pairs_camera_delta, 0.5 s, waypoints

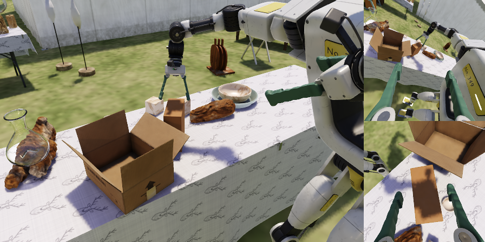R -37 -115 1344, -3 100 2, -100 -4 8, 124. L 240 -83 553, -22 -5 97, 83 -53 16, 124. Camera 856, -1 -86 -52

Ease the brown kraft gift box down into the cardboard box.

R: position x=-2 y=+77 z=+24 | L: position x=+0 y=+0 z=+0
